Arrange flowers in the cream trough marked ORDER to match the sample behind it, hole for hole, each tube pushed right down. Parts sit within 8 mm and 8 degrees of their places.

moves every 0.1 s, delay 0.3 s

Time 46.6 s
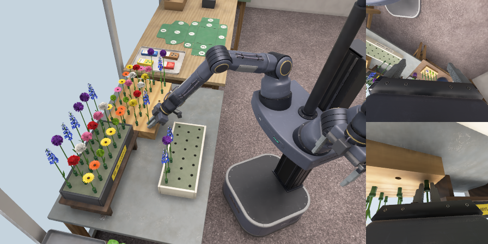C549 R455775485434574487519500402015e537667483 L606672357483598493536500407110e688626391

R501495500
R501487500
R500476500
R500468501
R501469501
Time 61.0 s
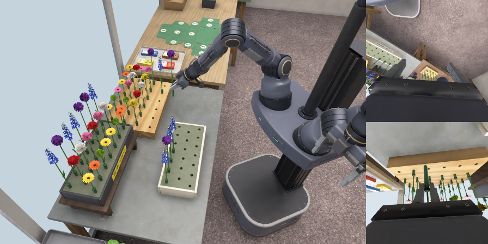C549 R485751531435575514479500402013e550642489 L606672357483598493536500407110e688626391

R504499443500496500500e524503465
R504500443500496500500e525504468
R504499443500496501500
R504500444500496500500
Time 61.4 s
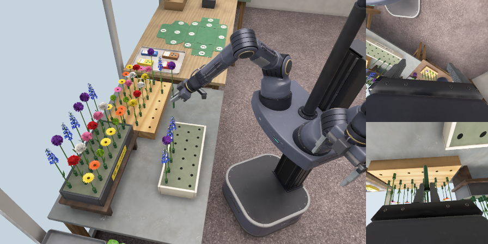C549 R487751507434574510485500401013e559643472 L606672357483598493536500407110e688626391

R505501443500496500500
R504502446499497500500
R504506449499497500500
R503510454500497500500
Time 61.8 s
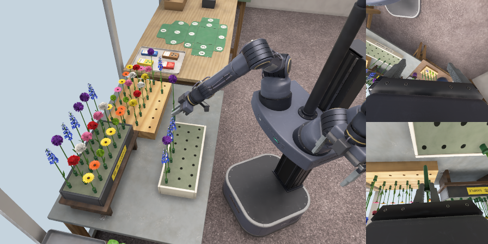C549 R488751483433574507491501400013e569645459 L606672356483598493536500407110e688626391

R503514470500498500500
R502513486
R501508497
hold
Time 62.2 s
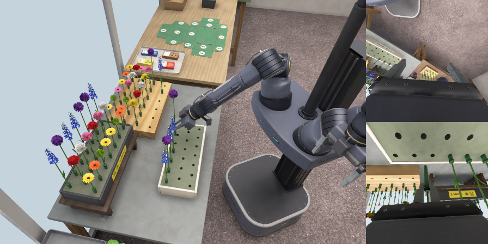C549 R489754462433574504495501400013e577649450 L606672356483598493536500407110e688626391

R500500502
hold
hold
hold
hold
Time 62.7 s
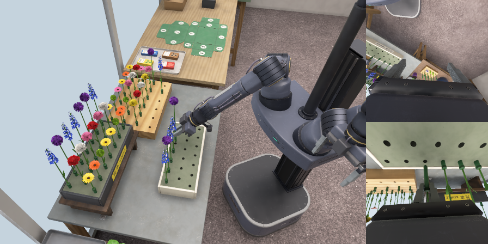C549 R490758458433574503495500400013e578653447 L606672356483598493536500407110e688626391

hold
R500499502
hold
hold
R501499502
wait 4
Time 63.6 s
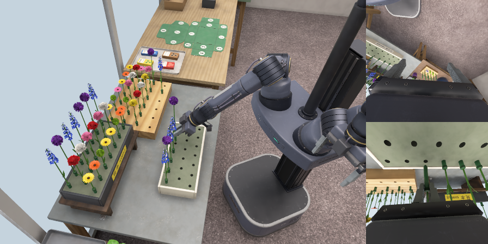C549 R490757458433574503495500400013e577653447 L606672356483598493536500407110e688626391

hold
R500502500499500500500
R500506500
R501514500499500500500
R501521501
R501526501
R500526501
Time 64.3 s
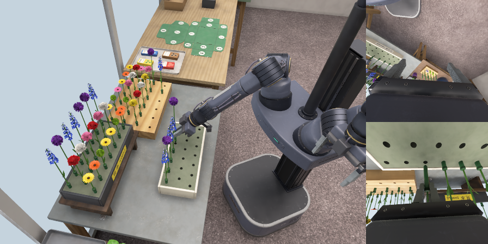C549 R489759458433574503495499400013e577654447 L606672356483598493536500407110e688626391

R501524501
R501520501
R501513501
R500506501500500500512
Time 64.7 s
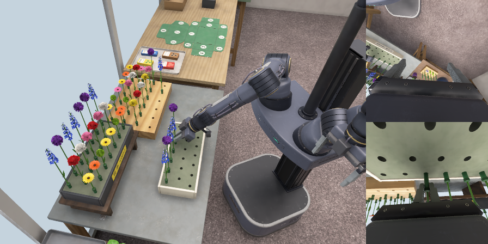C549 R489770458433575503495499400013e575663443 L606672356483598493536500407110e688626391

hold
hold
hold
hold
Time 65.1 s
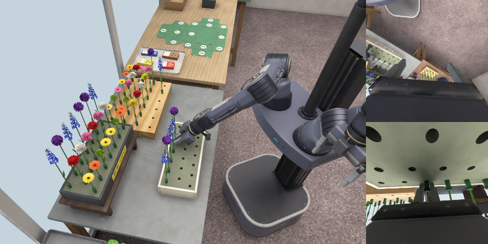C549 R489774458433574502495499400014e574669441 L606672356483598493536500407110e688626391

hold
hold
hold
R505494501
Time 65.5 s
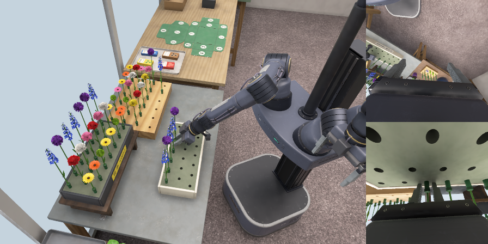C549 R489775458433575503495499400025e574669441 L606672356483598493536500407110e688626391

R511488501
R521477500
R527470501
R527468506
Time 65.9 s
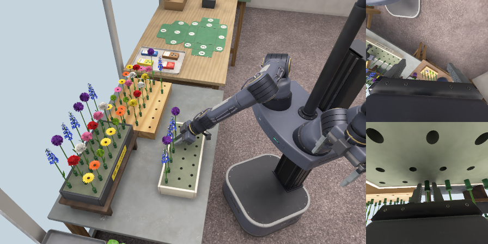C549 R491772458433575503495499400025e576667441 L606672356483598493536500407110e688626391

R520474514500501499500
R505484529500502498500e494479514
R491491542500503497500
R478497548501504498500
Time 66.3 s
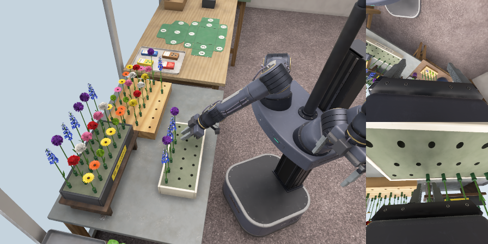C549 R501762459433575502495499400025e584658441 L607672356483598493536500407110e688626391

R469499547501504499500
R462500541500504500500
R458500538500504500500
R454500535500504500500
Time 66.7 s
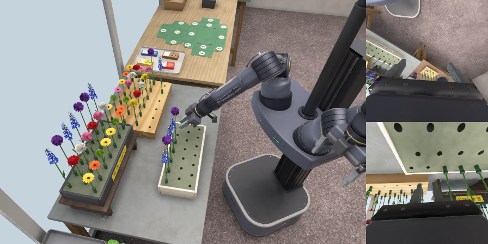C549 R496759475436577506491500400025e576650450 L606672357483598493536500407110e688626391

R453500531500504501500
R450500530500504502500
R452502527500503502500
R454504525500503502500
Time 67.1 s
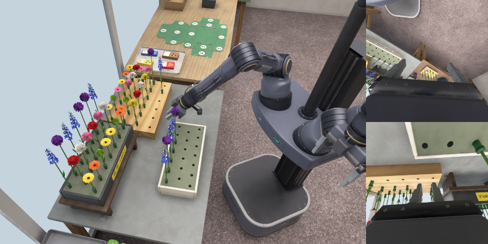C549 R475759492436576510484500401025e554651468 L606672356482598493536500407110e688626391

R457506522500503502500
R469508515
R482509507
R493505502500500501500
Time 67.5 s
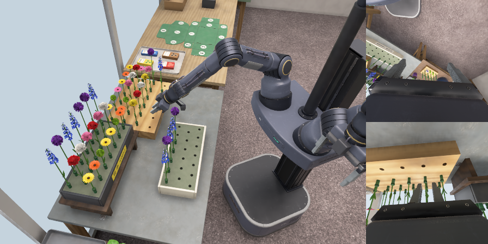C549 R458761501435575513480500402025e545655478 L606672357482598493536500407110e688626391

hold
R501499500
hold
hold
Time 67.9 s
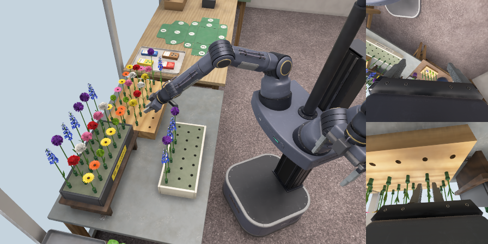C549 R451764504435574514479500402025e539661484 L606672357483598493536500407110e688626391

hold
hold
R501500500
R501500499
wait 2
R501499501
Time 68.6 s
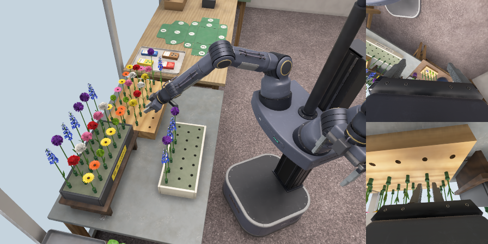C549 R451764504434574514479500402025e539661483 L606672357483598493536500407110e688626391

hold
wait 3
R493508503
R485517505
R479524506
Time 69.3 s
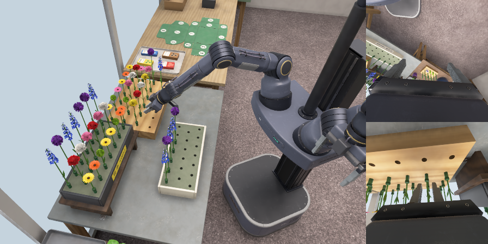C549 R451764504434574514480500402025e540661483 L606672357483598493536500407110e688626391

R479523505500500500490
R485518504
R491510502
hold
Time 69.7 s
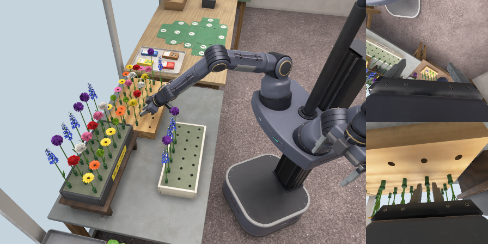C549 R445771505435574514479500402025e536668486 L606672357483598493536500407110e688626391

R500500501
hold
hold
hold
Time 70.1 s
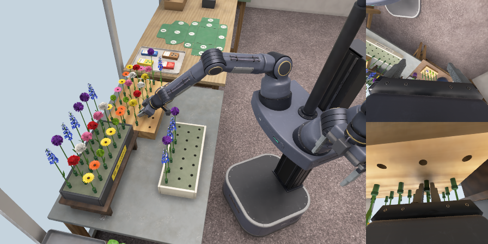C549 R441775506435574514479500402015e533674489 L606672357483598493536500407110e688626391

hold
R501499500500500500497
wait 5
R500495501
R500486501
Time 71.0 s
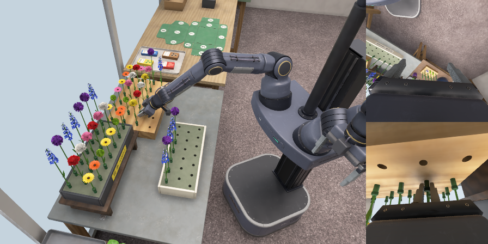C549 R441775506435574514479500402014e533674489 L606672357483598493536500407110e688626391

R501476500
R501468500
R501468500
R500475501
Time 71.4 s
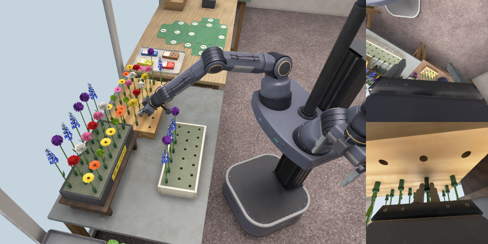C549 R441772506435574514479500402013e533673490 L606672357483598493536500407110e688626391

R501484500
hold
hold
hold
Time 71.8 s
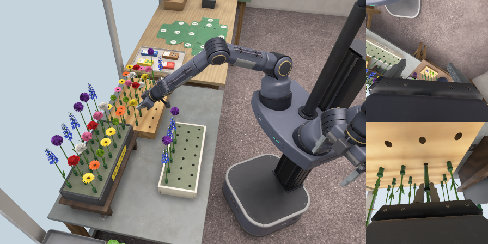C549 R441761506435574514479500402013e536663492 L606672357483598493536500407110e688626391

hold
R501493500
R503484498500499500500
R508471493
R515462488500498500500
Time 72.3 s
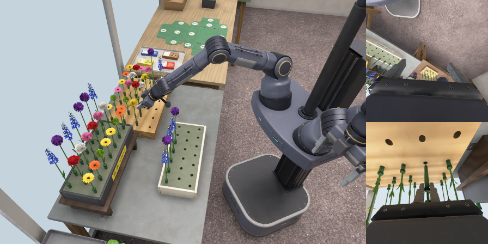C549 R441760506435574514479500402013e536662493 L606672357483598493536500407110e688626391

R520457481500497500500e524463499
R524455477500497500500e528461499
R525456475500497500500
R525457474500496500500
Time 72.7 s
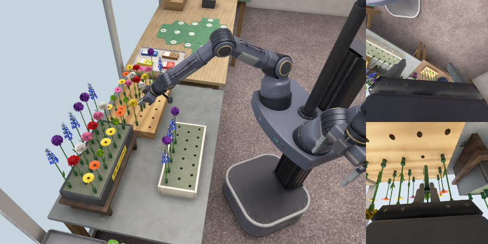C549 R445747502434574513482500402013e540653493 L606672357483598493536500407110e688626391

R526459473500496500500
R526458471500496500500
R527459470500496500500
R527460469500496500500
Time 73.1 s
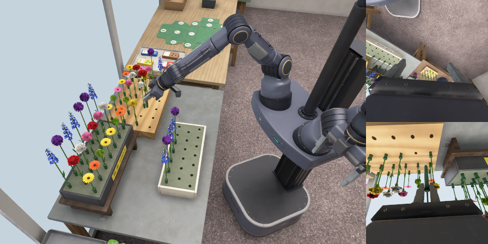C549 R455730491434574509487500401013e553638492 L606672357483598493536500407110e688626391

R527461468500496500500
R527462467500495500500
R528465467500495500500
R528466465499495500500
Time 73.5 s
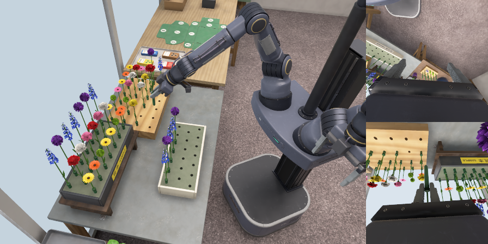C549 R466713478433574505493500400013e566627492 L606672357483598493536500407110e688626391

R529468463499494500500
R530472461500494499500
R532479458500494500500
R531487457500494500500
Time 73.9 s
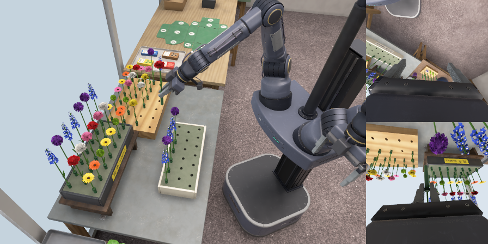C549 R477699464433574500500500400013e578620493 L606672357483598493536500407110e688626391

R530499454500493500500
R526511455500493500500
R522525456500492500500
R517534461500493500500
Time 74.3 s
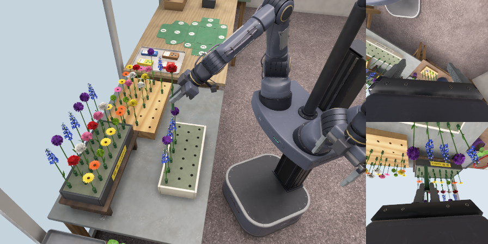C549 R489691446433574494509500400013e586617492 L606672356483598493536500407110e688626391

R512542466500494500500
R508545469499494500500
R504548474499494500500
R501550476500495500500
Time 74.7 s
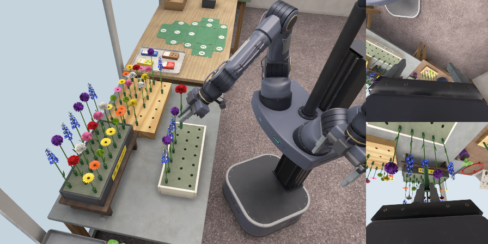C549 R497702429434574488519501402013e588620482 L606672356483598493536500407110e688626391

R499550478500495500500
R497552479499495500500
R495551482499495500500
R494552484500496500500
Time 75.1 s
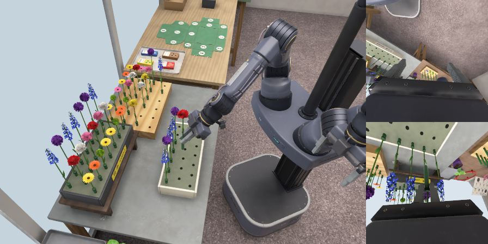C549 R498723417435574483526501403013e586629466 L606672356483598493536500407110e688626391

R495549486500496500500
R496546489500497500500
R497534493499498500500
R498521497499499500500
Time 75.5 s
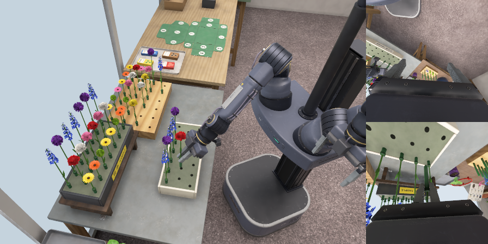C549 R496744409437574479532500405013e582644452 L606672356483598493536500407110e688626391

R500509500
R501502501
hold
hold
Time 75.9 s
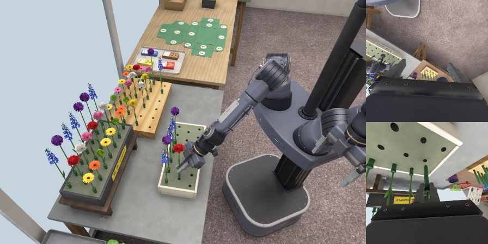C549 R495757406437574477534500406013e580656444 L606672356483598493536500407110e688626391

hold
hold
hold
hold
R500499502
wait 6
R500502501
R500506501501500500500
R500514501
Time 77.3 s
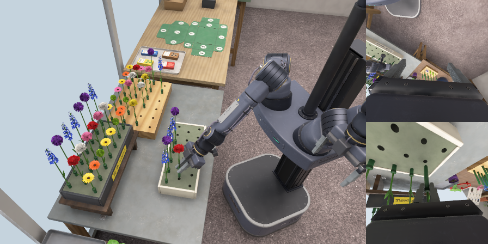C549 R495757406437574477534500406013e580657444 L606672356483598493536500407110e688626391

R501521501
R501526502
R501526502
R501524501
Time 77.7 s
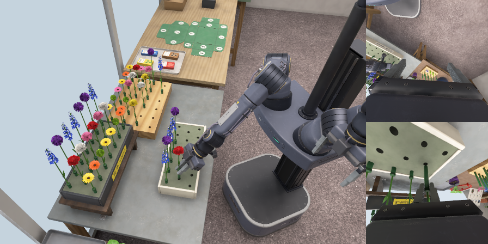C549 R494761406437575478534501406013e580659442 L606672356483598493536500407110e688626391

R500519501
R500512501
R501506501500500500513
R501501501
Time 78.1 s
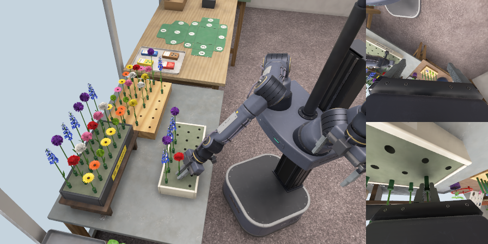C549 R495772406437575478534501406013e580669438 L606672356483598493536500407110e688626391

hold
hold
hold
hold
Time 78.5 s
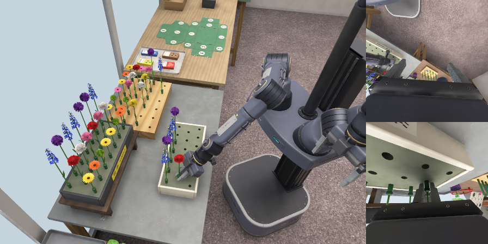C549 R495774406437575478534501406023e581672437 L606672356482598493536500407110e688626391

hold
hold
hold
hold
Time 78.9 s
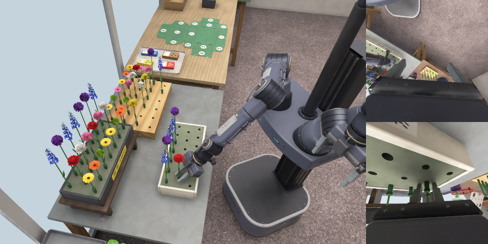C549 R494774406437575478534501406026e580672437 L606672356483598493536500407110e688626391

R505494503
R511487505
R520475508
R526467512
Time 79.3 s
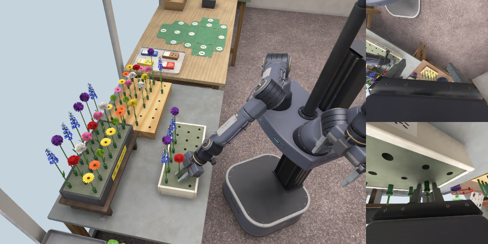C549 R495774407437575478534501406026e581671437 L606672356483598493536500407110e688626391

R526468521500501499500
R520476531501503498500
R512486544502506497500
R506493554503508496500
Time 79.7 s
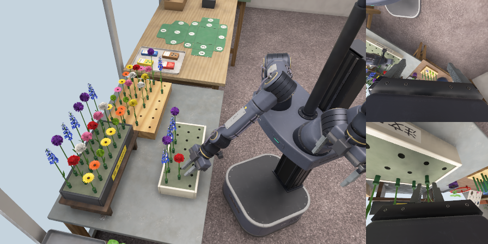C549 R503764410437575478534501406026e588663437 L607672356483598493536500407110e688626391

R501497560504510495500
R499499561503510495500
R497500560503510496500e485490512
R494500560502510497500
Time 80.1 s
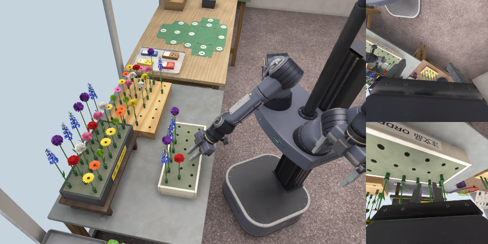C549 R508759429439578485526502403026e592652442 L606672356483598493536500407110e688626391

R489500558502510498500
R485500559501510498500
R480500557501511499500
R476500555501511500500
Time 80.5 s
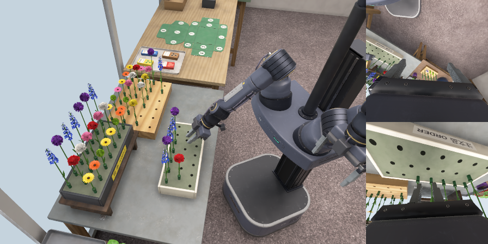C549 R506759453442582496512504401026e585647448 L606672356482598493536500407110e688626391

R471500551500510501500
R468500549500510501500
R464499547499510502500
R462500544499509503500
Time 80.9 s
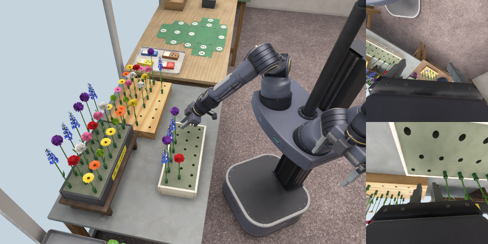C549 R497759475444582506497506400026e573646455 L606672356483598493536500407110e688626391

R460500543499509504500
R460500542500509505500
R458500542499508506500e472517522
R458502541499508506500e473519524
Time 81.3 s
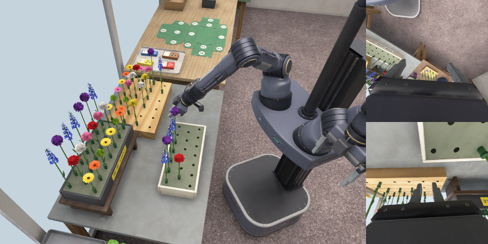C549 R482760494443581513484504401026e558647467 L606672357482598493536500407110e688626391

R459504537499507505500e474519526
R463505532499506504500
R472506523500504503500
R483507513500502502500
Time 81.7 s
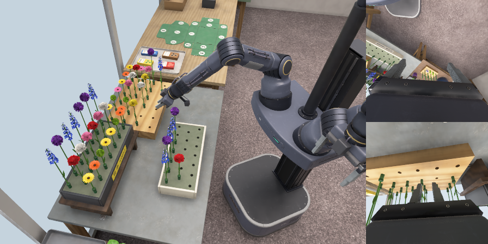C549 R465760511439577519472502404026e546653477 L606672357483598493536500407110e688626391

R493505504
R498501502
hold
hold
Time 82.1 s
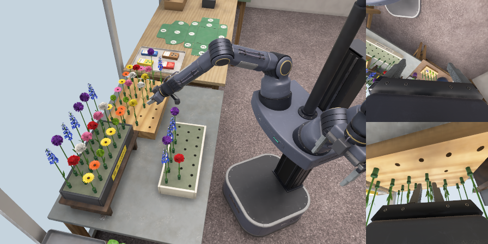C549 R454763520437575522467500406026e539660486 L606672357483598493536500407110e688626391

hold
hold
hold
R501500500
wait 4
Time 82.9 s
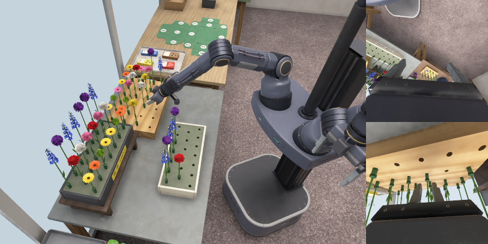C549 R454764520437575522467500406026e539661486 L606672357483598493536500407110e688626391

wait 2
R493508503
R485517505
R480524508
R480524508500500500490
R486518506
R492510503
